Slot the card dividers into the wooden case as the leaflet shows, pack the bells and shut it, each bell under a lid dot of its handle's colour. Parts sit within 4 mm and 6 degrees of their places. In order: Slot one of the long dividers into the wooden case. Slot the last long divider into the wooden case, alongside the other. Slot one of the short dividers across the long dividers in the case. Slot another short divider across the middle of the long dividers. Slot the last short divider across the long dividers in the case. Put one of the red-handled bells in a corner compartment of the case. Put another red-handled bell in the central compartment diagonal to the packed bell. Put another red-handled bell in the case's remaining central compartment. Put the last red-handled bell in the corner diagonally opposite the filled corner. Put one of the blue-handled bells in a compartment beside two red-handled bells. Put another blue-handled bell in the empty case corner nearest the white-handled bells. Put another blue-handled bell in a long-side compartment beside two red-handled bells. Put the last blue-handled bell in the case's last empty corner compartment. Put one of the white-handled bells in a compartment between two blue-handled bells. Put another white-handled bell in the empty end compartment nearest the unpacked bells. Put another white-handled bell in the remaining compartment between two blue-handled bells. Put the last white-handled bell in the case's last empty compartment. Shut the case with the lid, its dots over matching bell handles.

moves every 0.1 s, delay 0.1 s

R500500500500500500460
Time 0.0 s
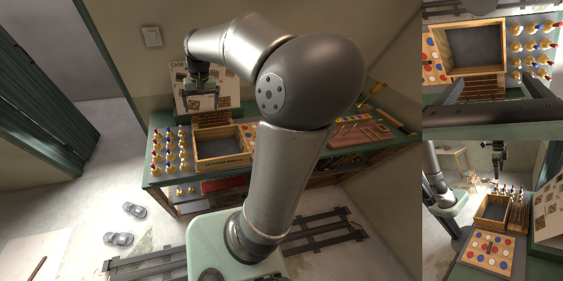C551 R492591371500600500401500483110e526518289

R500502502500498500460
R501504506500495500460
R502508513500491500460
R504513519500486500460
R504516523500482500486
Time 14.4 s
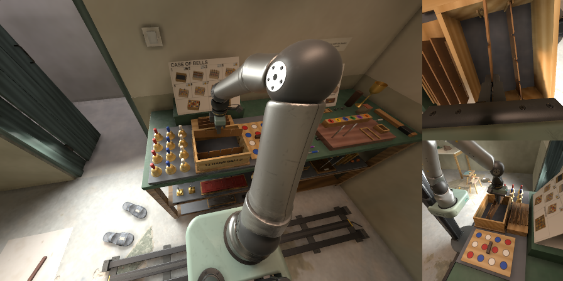C551 R511635377500600500508500400002e536525308

R500517500500493501500
R500515500500496500500
R500514500
R500517500
R500521500
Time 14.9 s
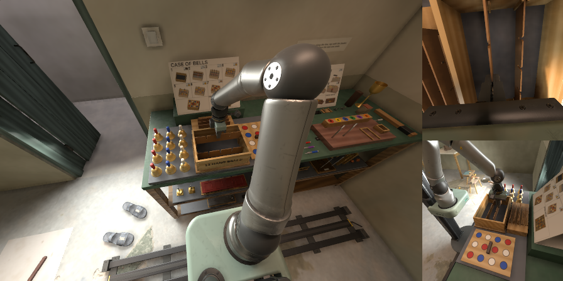C551 R511644377500600500517500401002e537528313

R500524500
R500523499
R500516500
R500509500
R500504500
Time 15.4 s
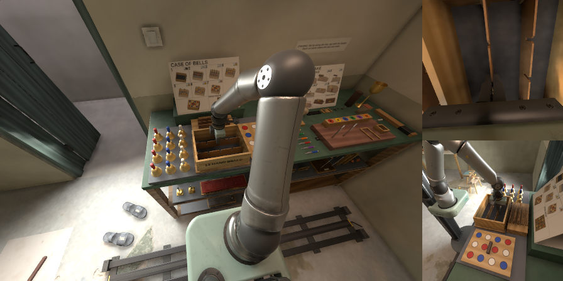C551 R511655377500600500517500401002e537532320

hold
hold
R500501500500500500516
hold
R500500500
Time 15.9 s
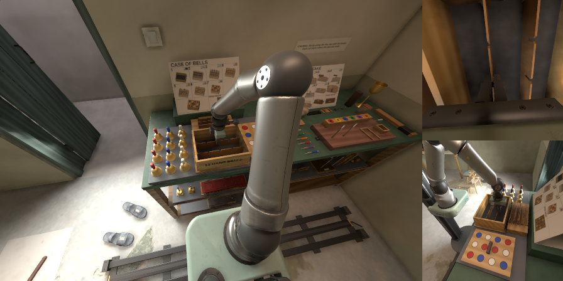C551 R512656377500600500517500401018e537532320

hold
R500494500
R500485500
R500472501
R500458504
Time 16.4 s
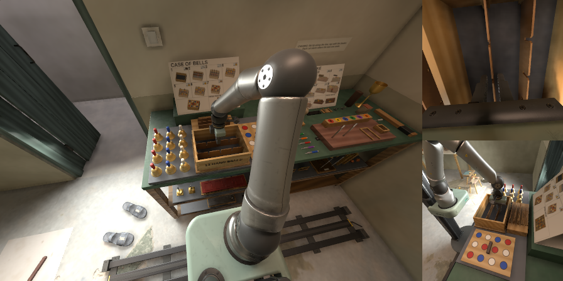C551 R511649377500600500517500401018e537529316

R500453514
R500458528
R500471541
R500485550
R500496554
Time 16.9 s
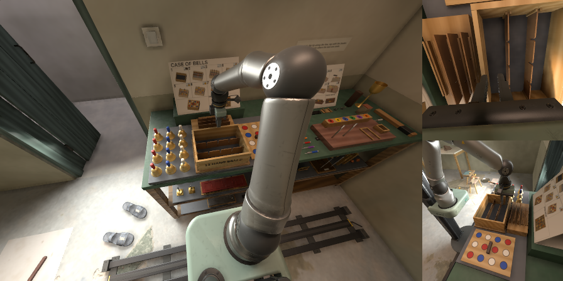C551 R511630392500600500517500401018e537528314

R500500555
R500501547
R500501534501500500500
R500501520
R500501508
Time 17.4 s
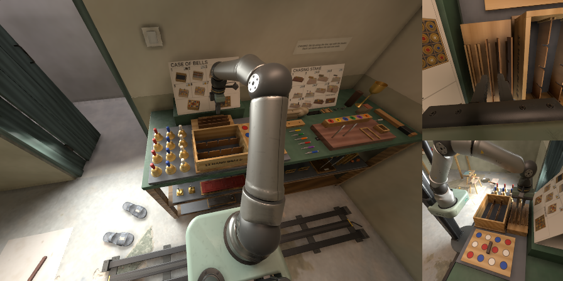C551 R512630416500600500517500401018e537543333

hold
hold
R493509499
R486519497
R484528497
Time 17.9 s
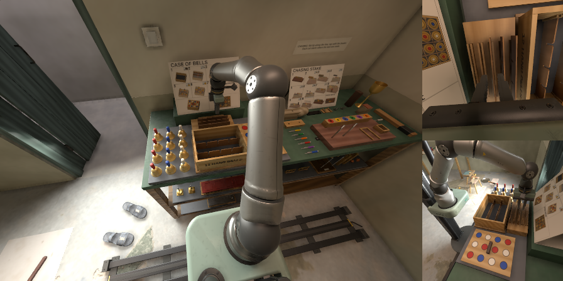C551 R509634416500600500517500401018e535545335

R486532497
R492527499
R497516500
R500507500
hold
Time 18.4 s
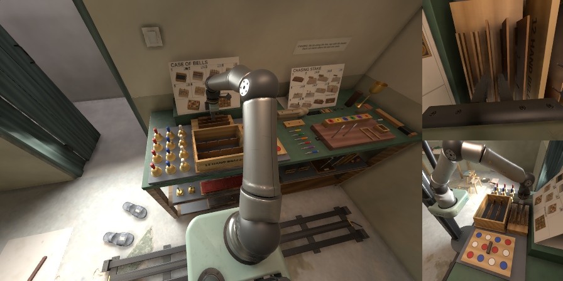C551 R505646416500600500517500401018e533549339

hold
R501499499500500500482
hold
R500500500
hold
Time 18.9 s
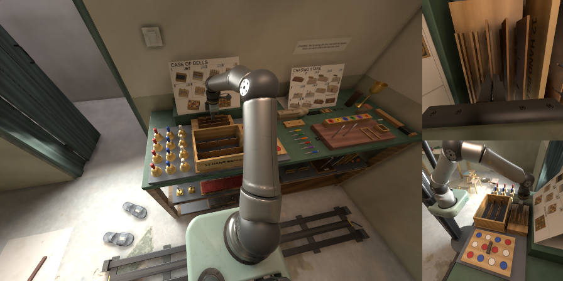C551 R505646415500600500517500401002e533549338

R500499500
R500492500
R500484500
R500473500
R501466499500501500500
R504469493500506500500
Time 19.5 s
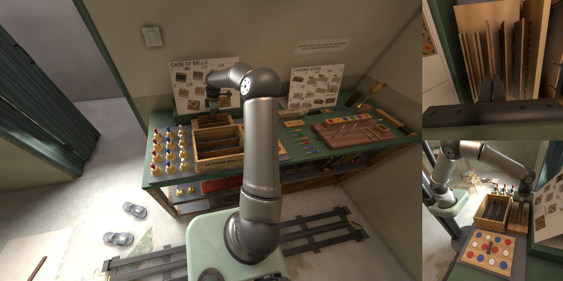C551 R505639415500600500517500401002e533546336

R507477487500512500500
R509487484500516500500
R510495482499517500500
R511500481499517500500
R511501481500518500500
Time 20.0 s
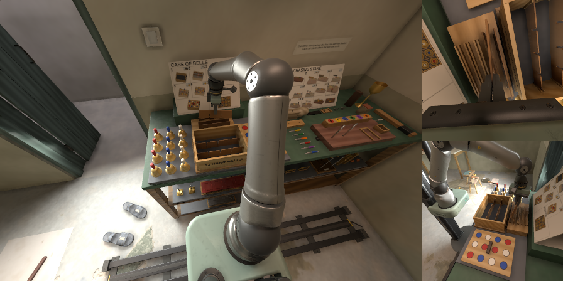C551 R509628408500600500494500400002e534538327

R511500481500518500500
R511500481500518500500
R511501480500518500500
R511501481500518500500
R511501481500518500500
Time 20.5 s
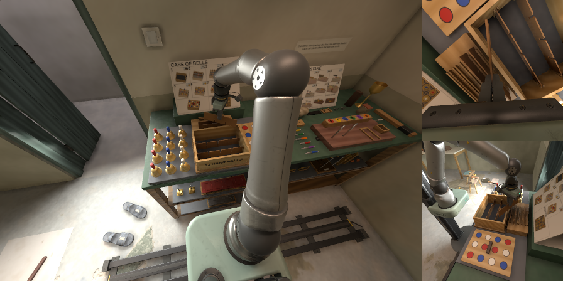C551 R515629396500600501457501410002e534530316

R511500481499518500500
R511500481499517500500
R511501481500517500500
R511501481500518500500
R511500481500518500500
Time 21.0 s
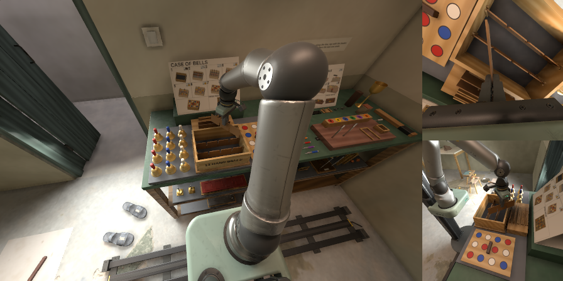C551 R521629386500600500429500430002e534525307

R510501481500518500500
R510501481500518500500
R511501481499517500500
R511500482499516500500
R508500487500512500500
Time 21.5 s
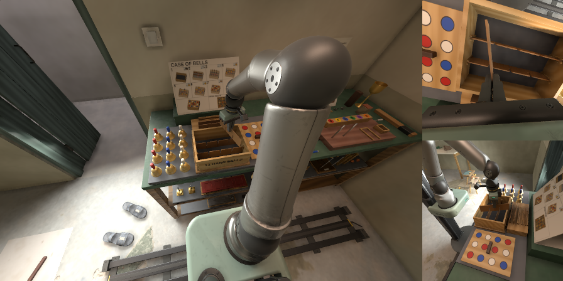C551 R527629376500600500411500455002e534522300

R504500492500508500500
R502500496
hold
hold
R500507500
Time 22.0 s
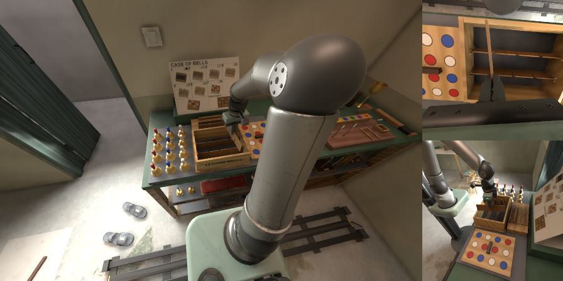C551 R529629372500600500405500467002e534520297

R501514500500501500500
R501517501500505500500
R500517500500509500500
R499518500500510500500
R499520500500509500500
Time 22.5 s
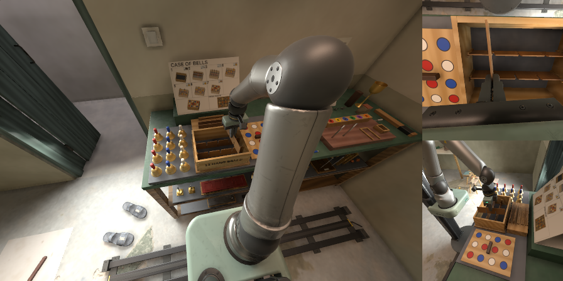C551 R529637372500600500403500477002e534522302

R500522500500505500500
R501523500e504507515
R500520500
R500515500
R499515499
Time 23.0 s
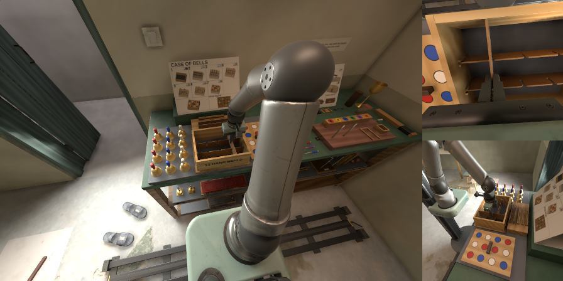C551 R529648372500600500401500483002e535525308

R500517500
R500514500
R500509500
hold
hold
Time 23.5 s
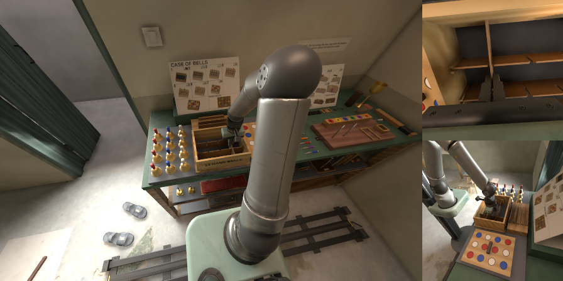C551 R529656372500600500402500483002e535528314

hold
R500501500500501500516
hold
hold
hold
R500495500
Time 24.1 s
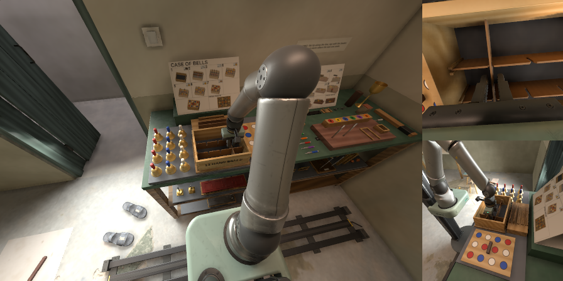C551 R529656372500600500401500484018e535528314

R500486500
R500481500500499500500
R500482500500498500500
R500484500500495500500
R500484501500490500500
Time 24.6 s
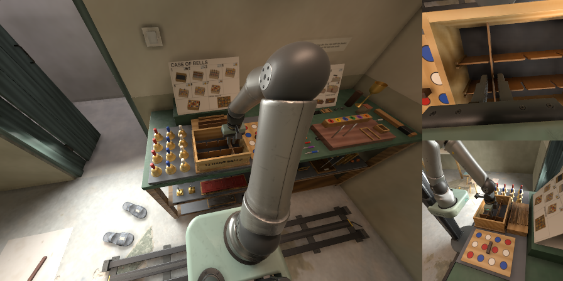C551 R529649372500600500402500482018e535526309

R499483502500486500500
R499481504500484500500
R498481504500483500500
R498483506500482500500
R496485508500482500500
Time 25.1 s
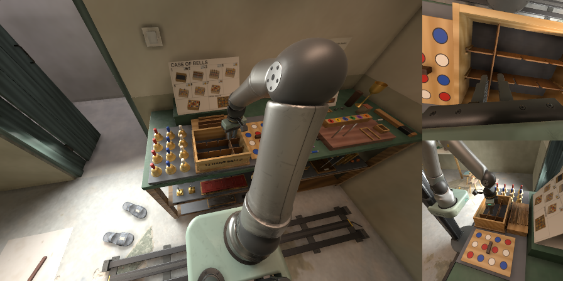C551 R528638373500600500411500454018e536523303

R495487510500482500500
R495489512500482500500
R495491513500482500500
R494492514500482500500
R493494516500482500500
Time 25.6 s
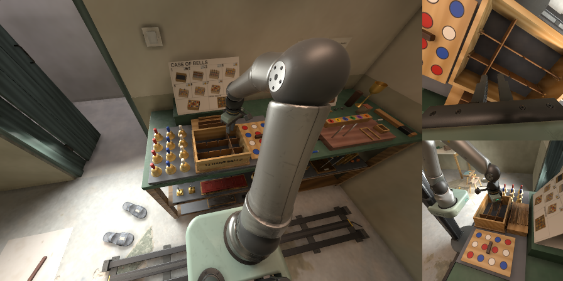C551 R526632380500600500433500426018e537524305

R492496518500482500500
R491498520500483500500
R491499521500483500500
R490500522500482500500
R490500521501482500500
